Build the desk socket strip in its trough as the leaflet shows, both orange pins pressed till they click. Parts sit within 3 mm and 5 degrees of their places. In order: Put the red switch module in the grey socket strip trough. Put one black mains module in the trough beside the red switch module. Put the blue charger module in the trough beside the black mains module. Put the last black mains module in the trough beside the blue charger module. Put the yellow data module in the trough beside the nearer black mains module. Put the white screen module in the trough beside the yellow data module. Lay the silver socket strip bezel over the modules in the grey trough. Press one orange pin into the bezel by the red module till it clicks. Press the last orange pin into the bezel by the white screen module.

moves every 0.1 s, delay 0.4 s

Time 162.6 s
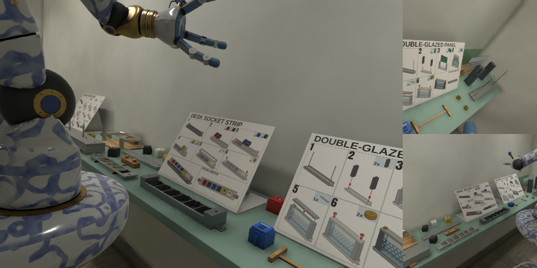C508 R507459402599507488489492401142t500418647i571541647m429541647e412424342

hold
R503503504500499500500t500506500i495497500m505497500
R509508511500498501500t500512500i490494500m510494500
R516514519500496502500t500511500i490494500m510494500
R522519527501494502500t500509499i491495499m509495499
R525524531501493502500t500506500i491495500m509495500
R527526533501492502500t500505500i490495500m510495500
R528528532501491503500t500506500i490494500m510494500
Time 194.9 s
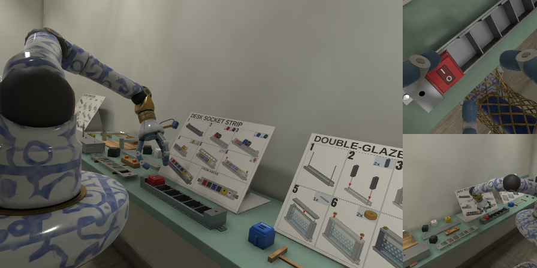C508 R470553463539584463465476409068t500458647i536521647m463521647e393473430

B500505500
B499511500
B498517500
B498522500
R500500500 B498527500
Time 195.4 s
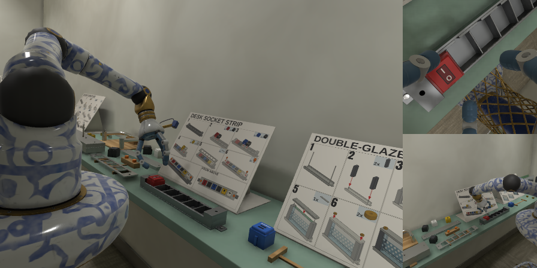C508 R470553463539584463465476409068t500458647i536521647m463521647e393473430

B497532500
B497536500
B497540500
B497541500
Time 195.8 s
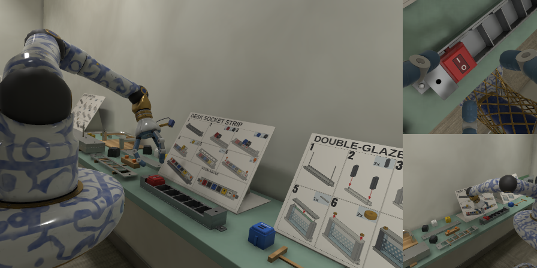C508 R465553470539584463465476409068t500458647i536521647m463521647e390473435

B496543500
B496544500
B496545500
B496544500
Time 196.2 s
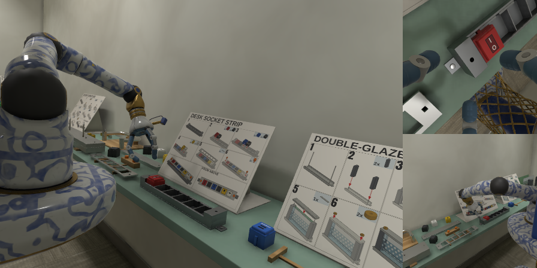C508 R456553482539584463465476409068t500458647i536521647m463521647e381473448

B496541500
B497539500
B497537500
B497533500
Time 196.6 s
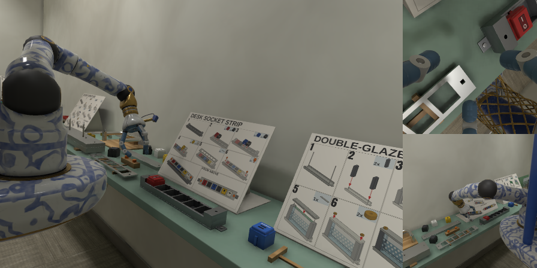C508 R445553498539584463465476409068t500458647i536521647m463521647e370473463

B498528500
B498522500
B499517500
B499512500
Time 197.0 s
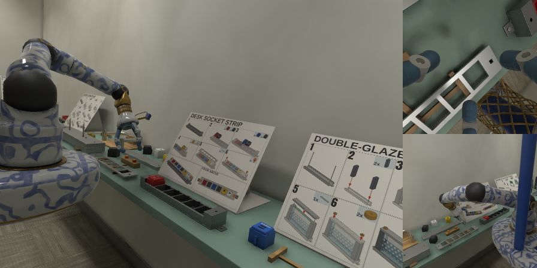C508 R435553511539584463465476409068t500458647i536521647m463521647e360473476

B499506500
hold
hold
hold
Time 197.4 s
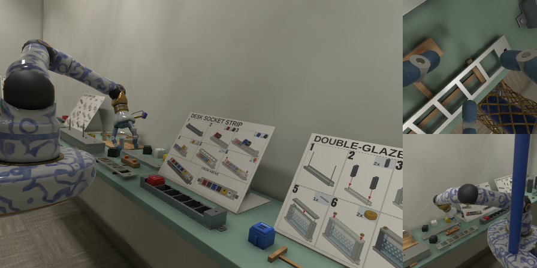C508 R430553518539584463465476409068t500458647i536521647m463521647e354473484

hold
hold
R500500503500496500500t500499500i501501500m499501500
R501500508500491500500
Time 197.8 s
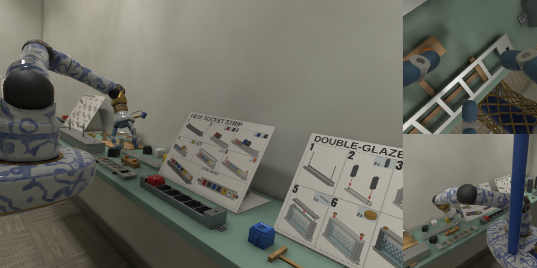C508 R429553519539584463465476409068t500458647i536521647m463521647e353473486

R501500512499487499500
R502500515499484499500
R502500517499481499500
R501500517500480499500
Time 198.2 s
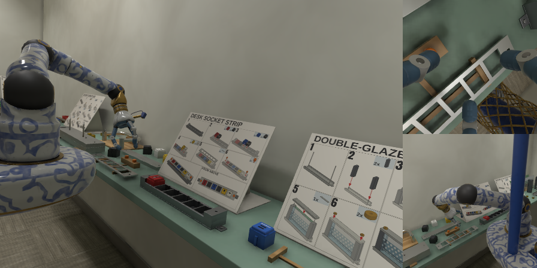C508 R429553520541584464469476408069t500458647i537521647m463521647e353473485

R501500517500480499500
R502500517500481499500
R502500518500481499500
R502500517500480498500
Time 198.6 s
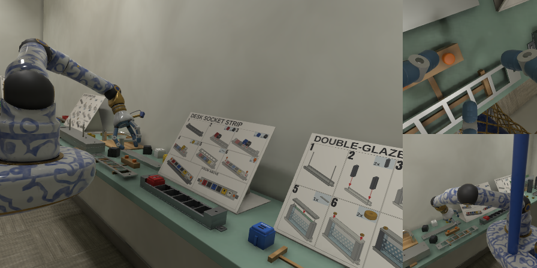C508 R430553527549583474492475404070t500457647i537522647m463522647e351472484

R502500517500480498500
R502500517500480499500
R502500517500481499500
R503500517500481499500
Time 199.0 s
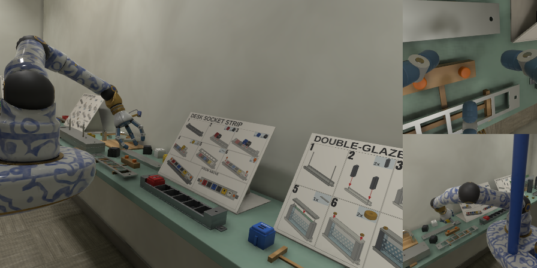C508 R431554535555582489519474405070t500457647i537522647m462522647e350470483

R502500517500480499500
R503500517501480499500
R503500517501480498500
R503500517500480498500
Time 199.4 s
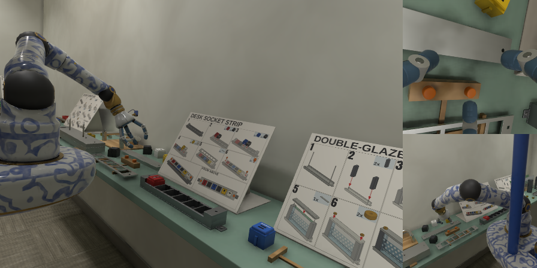C508 R431554543558581505545473415070t500457647i537522647m462522647e351467481

R502500517500481499500
R503500517501481499500
R503500517501480499500
R503500517501480500500
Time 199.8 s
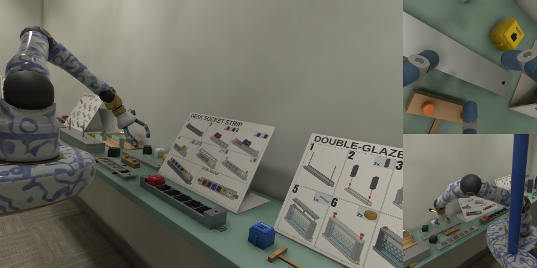C508 R432554551556580522567471432070t500457647i537522647m462522647e355462481

R503501517501480500500
R504501517501480499500
R503500517501480499500
R503500517501480500500
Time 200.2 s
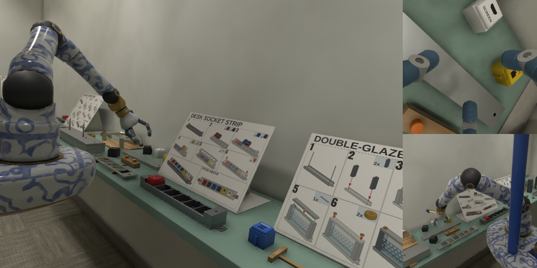C508 R433554559549579537583470453070t500457647i537522647m462522647e363457481

R504500517501480500500
R504500518501480500500
R503500518501480500500
R503501517501480501500
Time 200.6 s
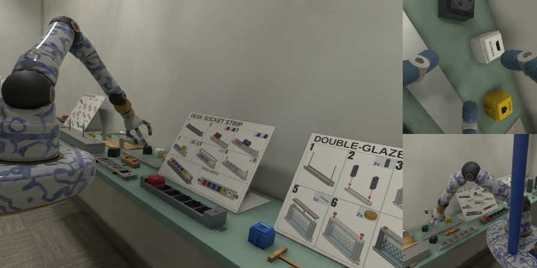C508 R433554566538578550593469479070t500457647i537522647m462522647e378452482

R503501518501480501500
R504500518502480501500
R503500518502479501500
R504501518501479501500
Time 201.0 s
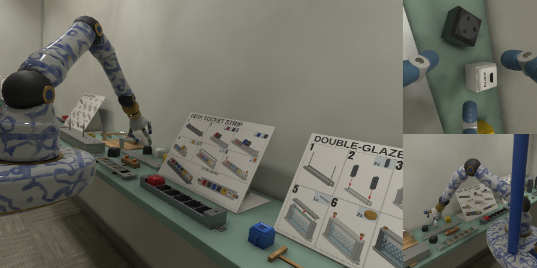C508 R434554574523577560594467505070t500457647i537522647m462522647e397450481

R504501518501480501500
R504500516502482501500
R503500512502486501500
R502501508501490501500
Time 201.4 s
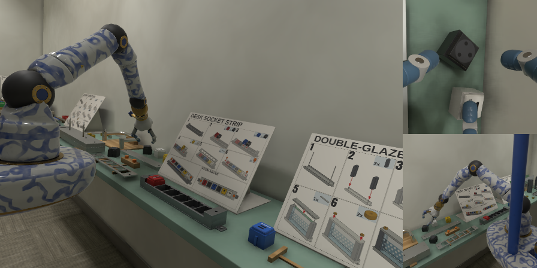C508 R434555582505576565589467532070t500457647i537522647m462522647e421454479

R501501504
hold
hold
hold
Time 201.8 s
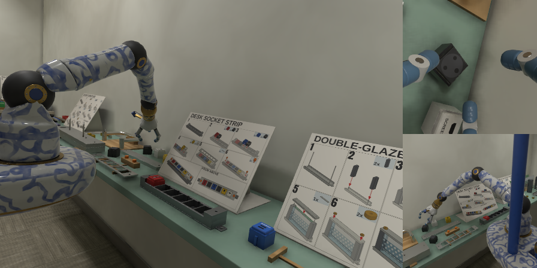C508 R435554589490575566579466551070t500457647i537522647m462522647e438467476

R499508506
R498517511
R498522511
R499522507
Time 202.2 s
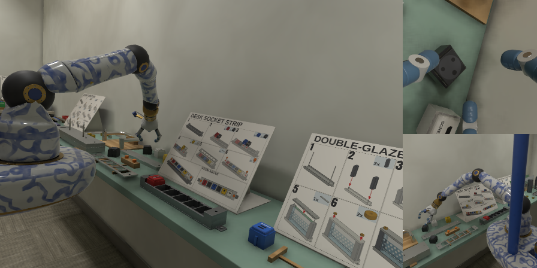C508 R436554589488575565578467553070t500457647i537522647m462522647e441470476

R499519504
R499516503
R499510501
R500503500
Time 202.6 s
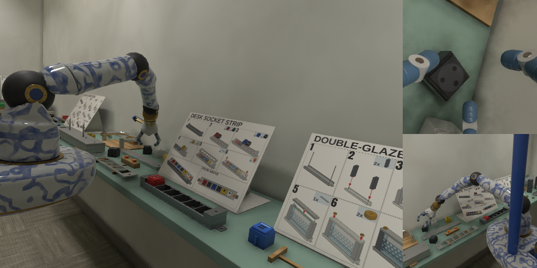C508 R435561593487575565578467553070t500457647i537522647m462522647e440475480

hold
hold
R500499499t500502500i498498500m503499500
R500498499t500506499i493496499m507496499
